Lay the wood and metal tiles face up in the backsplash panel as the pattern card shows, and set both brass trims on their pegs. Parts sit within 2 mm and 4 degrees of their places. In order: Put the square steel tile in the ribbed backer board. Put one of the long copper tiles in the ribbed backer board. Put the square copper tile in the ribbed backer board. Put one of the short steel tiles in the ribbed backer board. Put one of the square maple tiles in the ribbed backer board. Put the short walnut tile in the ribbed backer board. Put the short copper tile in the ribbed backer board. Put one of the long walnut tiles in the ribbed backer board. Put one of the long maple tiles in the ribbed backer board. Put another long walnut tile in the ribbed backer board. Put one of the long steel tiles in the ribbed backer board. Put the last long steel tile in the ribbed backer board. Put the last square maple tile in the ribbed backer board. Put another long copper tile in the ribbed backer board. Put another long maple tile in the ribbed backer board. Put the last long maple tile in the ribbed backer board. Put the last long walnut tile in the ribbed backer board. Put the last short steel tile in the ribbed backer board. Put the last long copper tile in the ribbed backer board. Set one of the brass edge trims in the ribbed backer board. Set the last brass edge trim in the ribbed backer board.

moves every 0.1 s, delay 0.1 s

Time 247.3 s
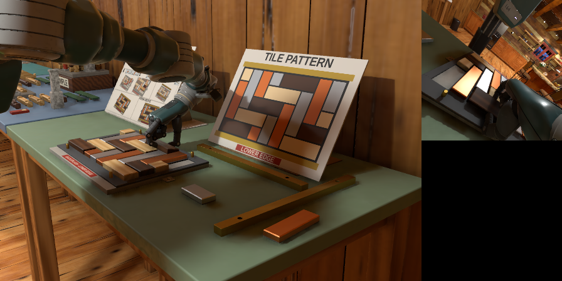C517 R466592529482597485424477440019t517523607i517569608m506544563r490542556l478542551e480525478

Rt500499500i500501500r500499500
Rt500498500i499501500r500499500
R498500499t499497500i499502500
Rt500497500i500502500
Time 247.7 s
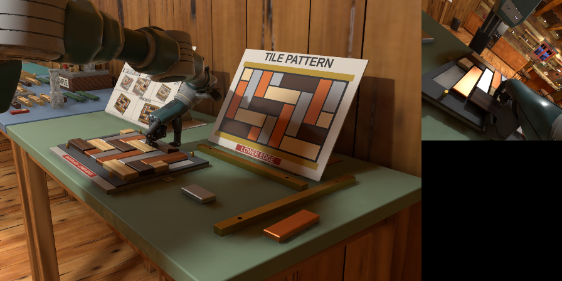C517 R466592529482597485424477440021t517521607i517571608m506544563r490541556l478542551e480525478

Rt499496500i499504500
Rt500498500i499505500
hold
Ri499503500
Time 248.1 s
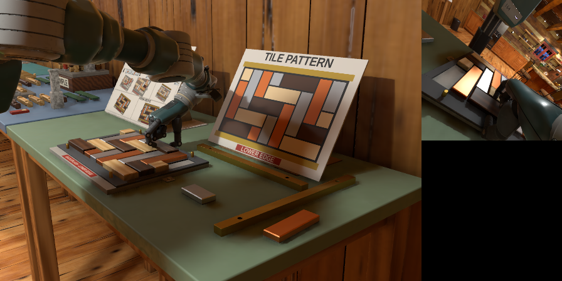C517 R466592529482597485424477440026t516518607i516574608m506544563r490541556l478542551e479525479

hold
hold
R498489497i500502501
R499479495t499499500i499504501m500499503r500500502l500499501e517483493
R504471486501500499500t500499500i500502500m500500506l501498505
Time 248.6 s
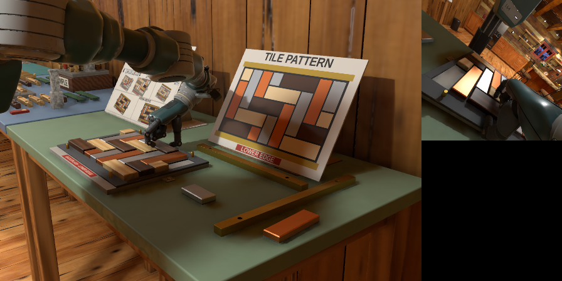C517 R466592529482597485424477440027t517518607i516576608m506544563r490541556l478542551e481524478

R509471473502501498500i500500499m500499507r500499506l500499503
R514477460502501497500i500498500m500500506r500499504l501498503
R517486450502501497500m500500505l501498503
R518494446502500497500i500499500r500500502e541487450
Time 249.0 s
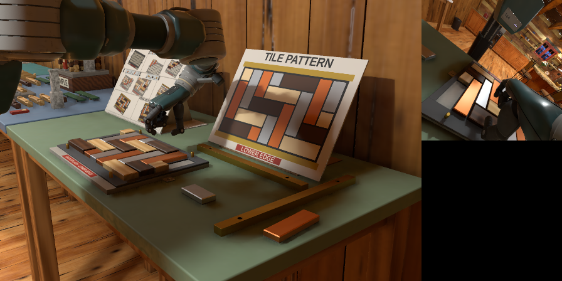C517 R471580517485598488423481440028t517517607i516577608m506543571r490540562l478540555e503512461

R519498445502500497500m500500502r500500502l500500502e535487449
R519500445502500497500r500500502l500500502e530490447
R519500444502501497500m500500501r500500502e526492445
R519499444502501497500r500500502e521494446
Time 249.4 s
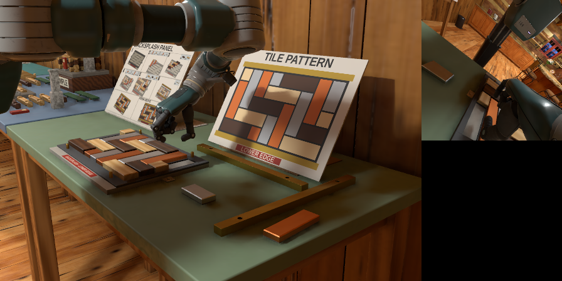C517 R479580495490599492422487439028t517517607i516576608m506543574r490540564l479539558e516507439

R519498445502500497500l500501501e517492444
R519502446502500497500r500500501e512497446
R519505447502500497500e509498445
R516510454501500497500
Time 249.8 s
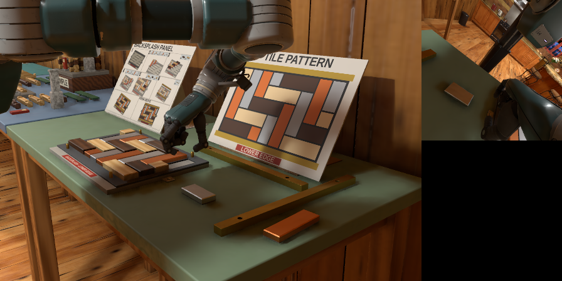C517 R488580473494600496421493439028t517517607i516576608m506544574r490540566l478539560e522505416

R512517464501500497500
R507519478
R503517489500500499500
R500512496
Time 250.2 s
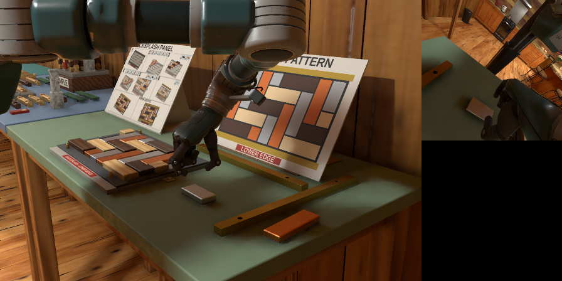C517 R493586460497600498421496439028t517517607i516576608m506544574r490540566l478539560e523507407

R499507498
R499503499
hold
hold
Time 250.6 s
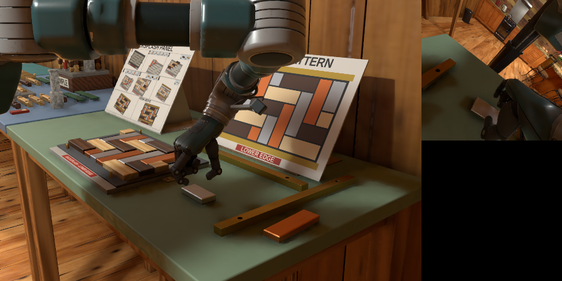C517 R493589460497600497421496439028t517517607i516576608m506544574r490540566l478539560e523508407

hold
hold
hold
R499499500
R499499501
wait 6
R499506499
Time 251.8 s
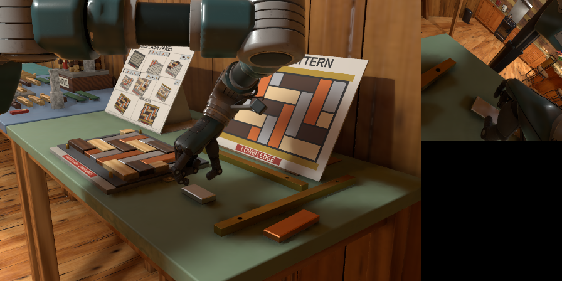C517 R494589460497600497421496439028t517517607i516576608m506544574r490540566l478539560e523508407

R499512499
R499515500
R499514501501500499500
R498511500
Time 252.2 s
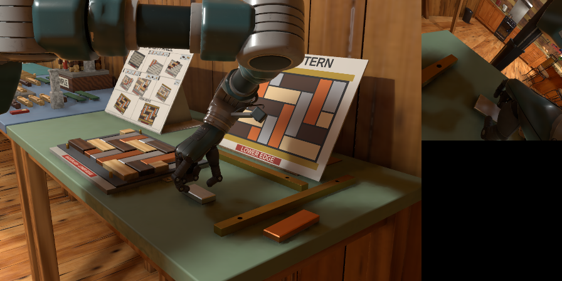C517 R494595460498600498421497439028t517517607i516576608m506544574r490540566l478539560e522510409

R498507499
R499504499
hold
hold
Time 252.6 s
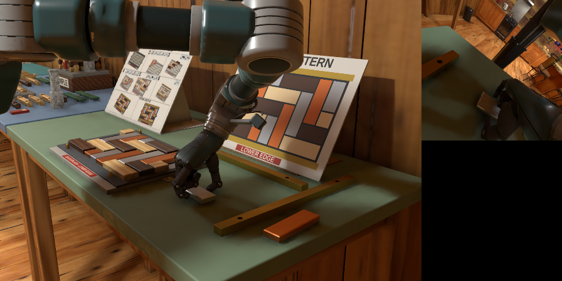C517 R494597460498600498421497439028t517517607i516576608m506544574r490540566l478539560e522510409

hold
Rt500506500i500495500
hold
Ri500495500
Rt500497500i501495500
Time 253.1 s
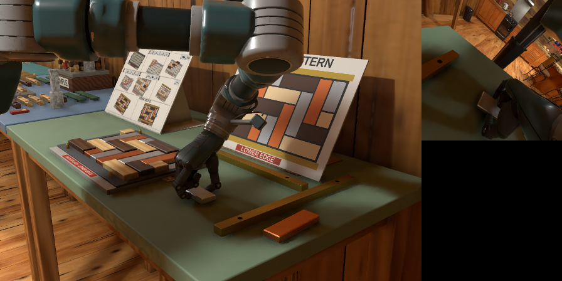C517 R494597460498600498421497439020t517522607i517572608m506544574r490540566l478539560e522510409

Ri500498500
Rt500502499i501496499m500500499r500500499l501500499
Rt500509498i501493497m500500497r500500497l501500497
Rt501512496i502489495
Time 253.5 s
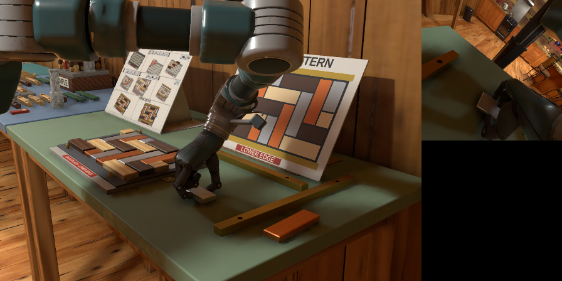C517 R494597460498600498421497439019t516522607i517569607m506544573r490540565l479539559e522510409

Rt501510497m500500497r500500497l501500497
Rt501513496i502487495m500500497r500500497l500500498
Rm500500497l500500498
Rm500500497r500500497l500500498
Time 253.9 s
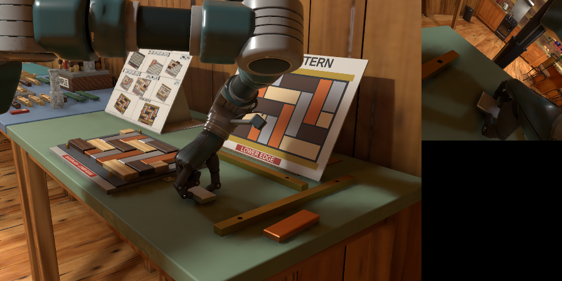C517 R494597460498600498421497439019t517522607i517569608m506544569r490540561l479539555e522510409

Rm500500497l500501498
R498495500m500500497r500501497l500501498
R498485500500501500500e500494498
R498477501500504501500m500500497l500501498e501489493
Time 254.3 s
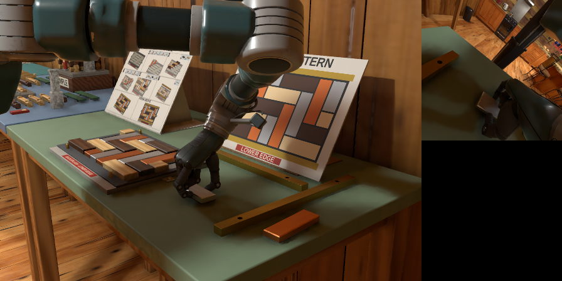C517 R493595460498600498421497439019t517522607i517569608m506544566r490541558l479540553e522509408

R499476502499511501500r500501498e500491489
R498478505499516501500
R497477508499519502500m500501499r499501499l500501499
R495480512499520502500
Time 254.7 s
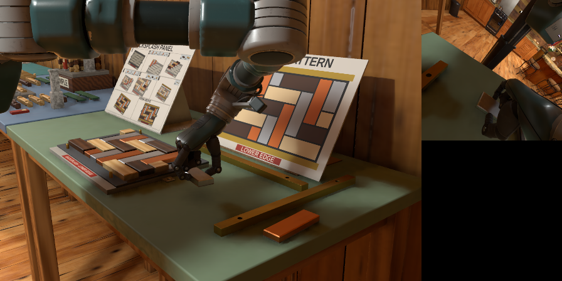C517 R493587461496600498412496453019t517523607i517569608m506544563r490541556l478541551e523507405

R494482516499520502500r499502499
R493486519499520503500
R492489521500520503500
R492493522500520502500
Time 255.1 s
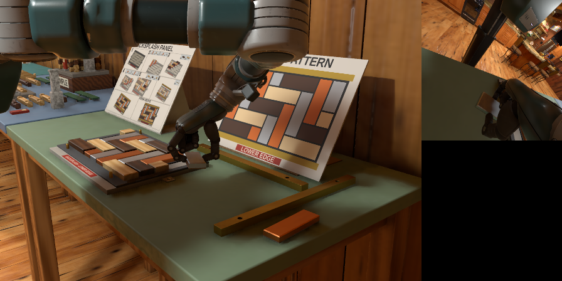C517 R491580469491600498402491483019t517523607i517569608m506545563r489543555l478542551e522506402

R492496522500520502500
R492497523500521502500e501498502
R492498523501521502500
R492498523501520502500
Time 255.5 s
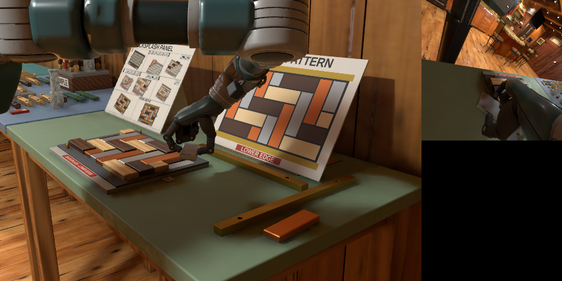C517 R488579479489599501401489512019t517523607i517569608m506545563r489543555l478542551e522506403

R492499522501520503500
R492500522501520502500
R492500523502520502500
R491501522502520502500
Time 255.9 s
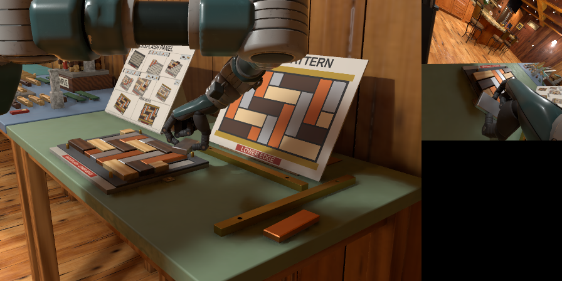C517 R485579488486599505409485539019t517523607i517569608m506545563r489543555l478542551e523507404

R491503522502520502500
R492505521502520502500e500500505
R492507521502520501500
R493509518502519501500
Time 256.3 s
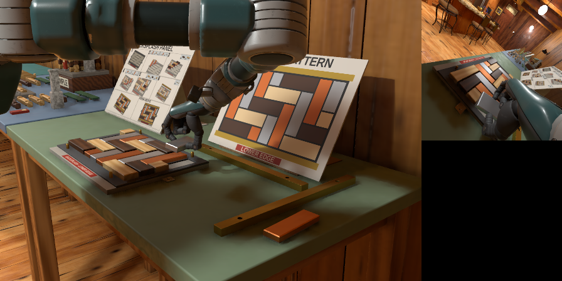C517 R482581498486598511424482562019t517523607i517569608m506545563r489543555l478542551e523506405

R494512512502517501500
R496512507502514501500
R497509503501510500500
R498507501501505500500
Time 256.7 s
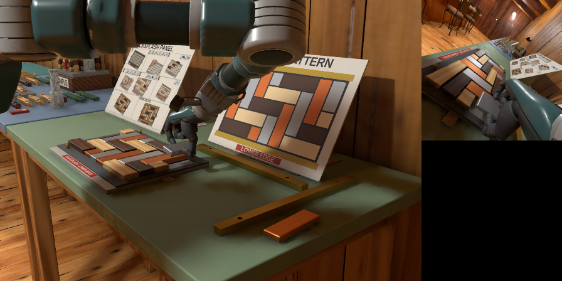C517 R480586502487598515438480576019t517523607i517569608m506545563r489543555l478542551e523507407

R499505501501503500500
hold
hold
R498500499
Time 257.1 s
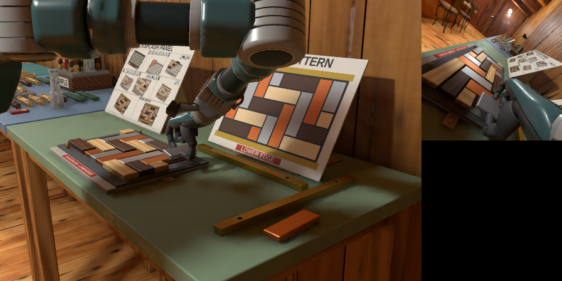C517 R480587502487598516440479577019t517523607i517569608m506545563r489543555l478542551e523507407

hold
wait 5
R498502500500500498500
R497506500500500497500
R497508500500500497500
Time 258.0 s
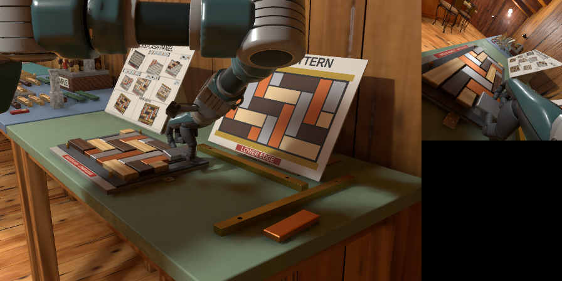C517 R480588502488598516440480577019t517523607i517569608m506545563r489543555l478542551e523507408

R498509500
R499507500
R499505500
R498503499
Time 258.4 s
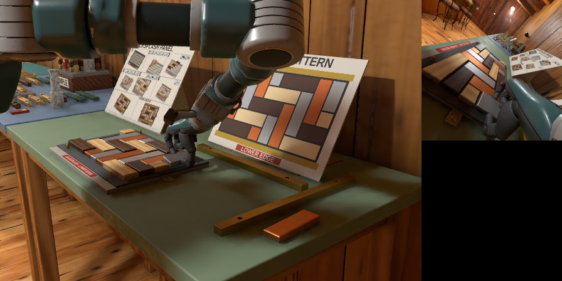C517 R480592502490598516439481577019t517523607i517569608m506545563r489543555l478542551e522508409

R498502499t500510496i502490496
Rt500503499i501496499
Rt500499500i500501500
Rt500498500
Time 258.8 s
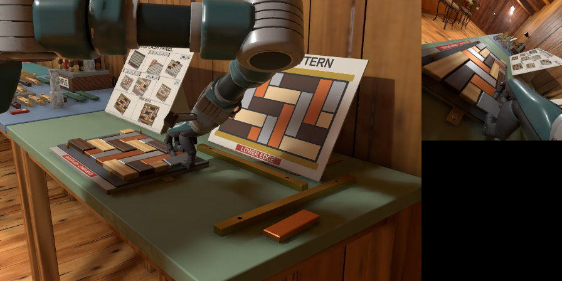C517 R480593502490598516439481577019t517522607i517569608m506545563r489543555l478542551e522509409

Rt500497500i500502500
Rt500497500i500502500
Rt499497500i499504500m500500501
hold
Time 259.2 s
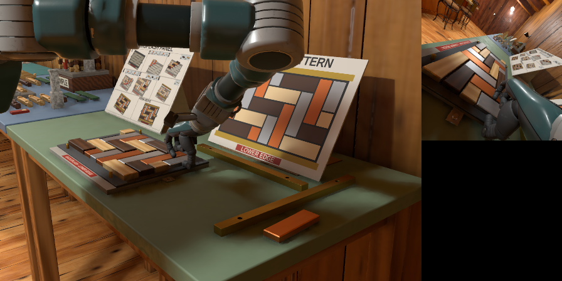C517 R480593502490598516439481577024t517519607i517571608m506545563r489543555l478542551e522509409

Rt499498500
Ri500502500
Rt500499500
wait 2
R498490499e501491498
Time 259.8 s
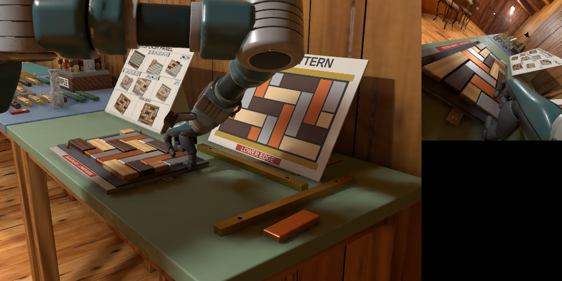C517 R480593502490598516439481577028t516517607i516575608m506545564r489543555l478542551e522509409

R499479497t500499500i500502500m500499502r500498502l500499502e501485493
R505468490500500499500m500499505r500499504e500486478
R513467478498499499500t500500499m500499507r500498507l501498505e498492464
R522475466498498499500t500501500m500500506l501497504e495496454
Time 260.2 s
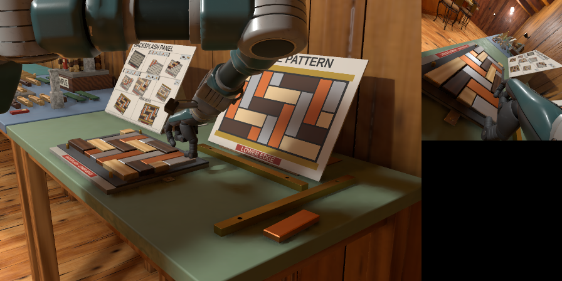C517 R483582498491598516439482577029t516516607i516577608m506543568r490541560l478541553e522503402

R528485458497498499500i500499500m500500505r500500503l501499505e493502450
R531494454497498499500r500500502l501499504e489506449
R532498453497499499500m500500502r500500502l501500502e487507452
R533500452497498498500r500499503l500500501
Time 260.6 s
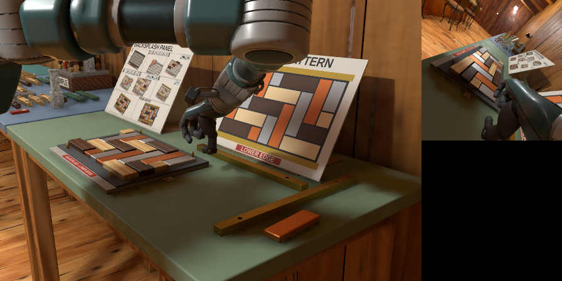C517 R496578480492599512437486576027t516517607i516576608m506543573r490541564l479539559e518505381

R533499453m500500501r500500502l500500501
R533500453497498499500r500500501
R533500452497498499500
R533500453497498498500
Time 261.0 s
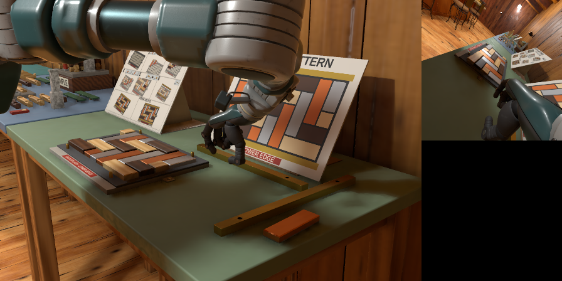C517 R510578461494599509435489575027t516517607i516576608m506543574r490540566l479539560e512507366

R532500453497499498500
R533500453497499498500e484507478
R533500452497498498500
R533502453497498499500
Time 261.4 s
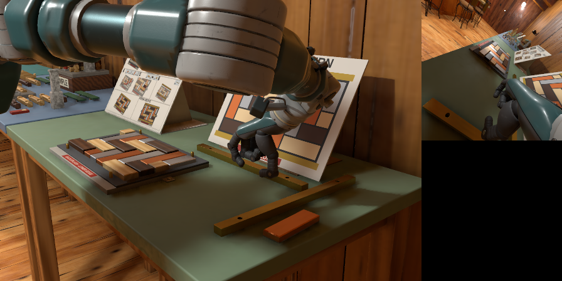C517 R524578442496600506433493574027t516517607i516576608m506543574r490540566l479539560e505510356

R531506454497498499500
R527513462497499498500
R520519471497499498500
R511521483
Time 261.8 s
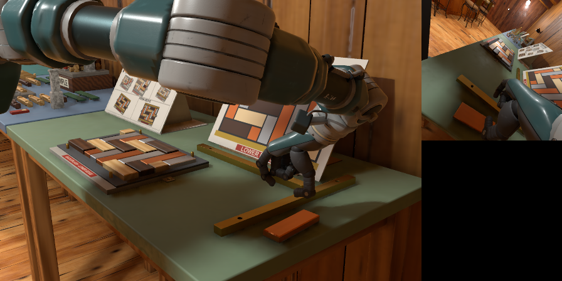C517 R535582427497600503432496573027t516517607i516576608m506543574r490540566l479539560e503510353

R505518492498499499500
R501512498
R500507500
hold
